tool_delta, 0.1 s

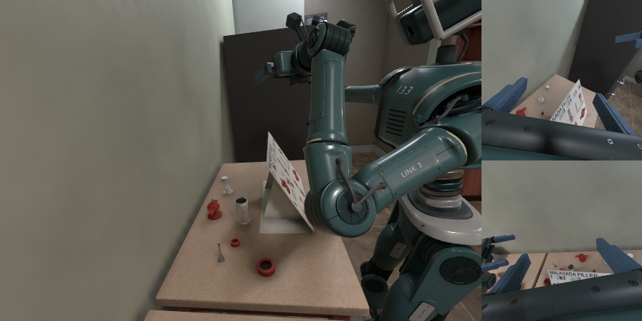R 202 -23 914, -90 34 -26, -21 17 96, 110. L 102 30 674, -31 29 91, 95 5 31, 110. Base. Camera 555, -4 36 93, 100 10 0

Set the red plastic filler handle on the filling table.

R500500500 L500500500 B525479511
